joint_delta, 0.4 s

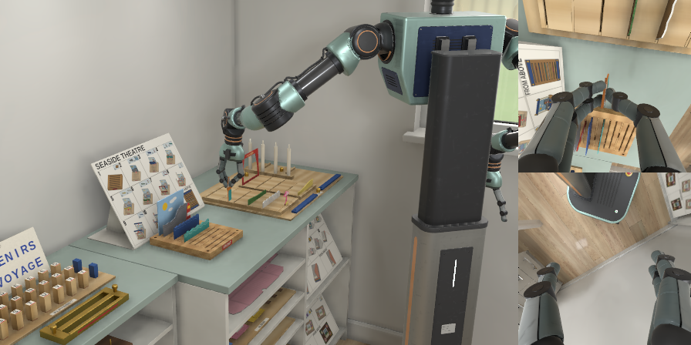R joints -58 6 126 4 -67 -16, 93 -254 70, 0 0 -100, 94 34 0, 126, tips 0 -75 146, 12 74 147, -12 74 147. L joints -10 55 83 51 -71 50, 380 574 133, 7 8 -99, -58 -80 -11, 0, tips 0 7 144, 12 -6 146, -12 -6 147. Torso joints 917. Base. Camera -1685 947 882, 92 -21 -32, -22 -97 0

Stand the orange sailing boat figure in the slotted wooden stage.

R501499500500499500500t500500500i500500500m500500500 L502498498498498499500t500471480i500522487m500526485 B487493589
